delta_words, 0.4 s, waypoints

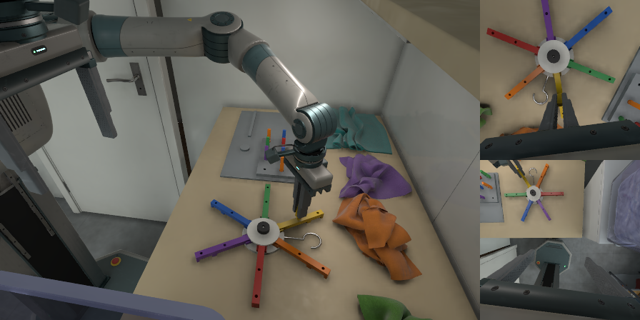R -252 234 322, 0 100 0, -32 0 -95, 128. L 141 534 465, 1 100 0, -35 0 94, 11. Base. Camera 592, -2 62 79, 100 3 0

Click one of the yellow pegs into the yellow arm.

R right 0 L left 1 down 19 close 11 B500500500
